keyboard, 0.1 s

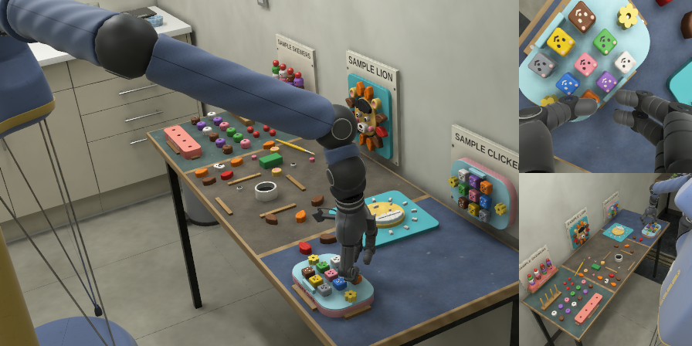R 119 887 1245, 6 99 14, 42 -15 89, 21, tips 0 -23 157, 15 21 160, -15 21 160. Base. Camera 1735, -5 45 89, 99 11 0

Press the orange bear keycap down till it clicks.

> a1 f7 s1 B 0 0 -0.1
